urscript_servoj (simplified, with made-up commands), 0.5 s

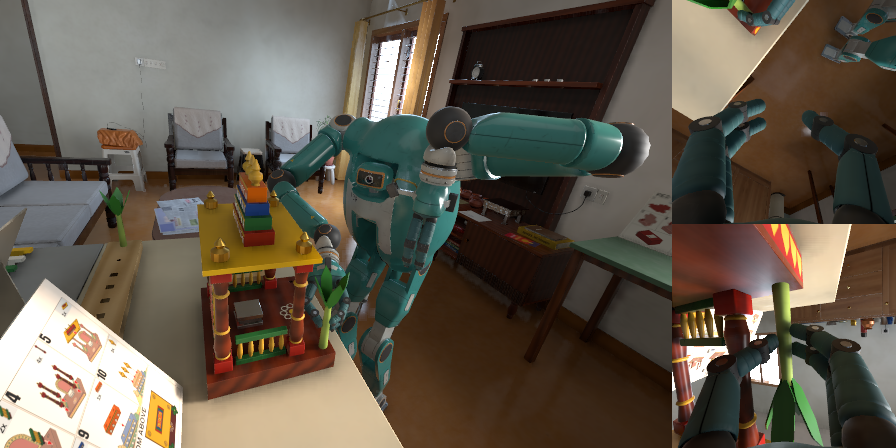R joints 72 13 -79 83 -3 -37 -15, 505 239 105, 60 71 -38, -76 65 2, 10, tips 0 -13 145, 12 14 147, -12 13 146. L joints 92 96 -70 119 -74 89 -114, 381 339 273, 0 0 -100, -93 -36 0, 40, tips 0 29 145, 12 -28 146, -12 -28 146. Torso joints 470. Base. Camera 881 596 539, -66 -64 -38, -73 68 12
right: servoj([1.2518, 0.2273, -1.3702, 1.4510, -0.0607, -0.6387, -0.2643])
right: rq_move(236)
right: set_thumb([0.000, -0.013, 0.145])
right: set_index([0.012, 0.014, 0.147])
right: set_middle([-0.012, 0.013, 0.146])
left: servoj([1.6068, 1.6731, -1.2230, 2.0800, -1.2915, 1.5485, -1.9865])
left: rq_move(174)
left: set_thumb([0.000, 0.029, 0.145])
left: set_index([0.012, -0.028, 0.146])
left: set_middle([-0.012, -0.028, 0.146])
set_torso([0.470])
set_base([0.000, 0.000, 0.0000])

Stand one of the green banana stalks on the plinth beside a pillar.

right: servoj([1.2346, 0.2623, -1.3719, 1.5180, -0.0669, -0.6693, -0.2664])
right: rq_move(220)
right: set_thumb([0.000, -0.018, 0.145])
right: set_index([0.012, 0.018, 0.147])
right: set_middle([-0.012, 0.018, 0.147])
left: servoj([1.6083, 1.6733, -1.2220, 2.0820, -1.2910, 1.5495, -1.9841])
left: rq_move(175)
set_base([0.000, 0.000, -0.0001])
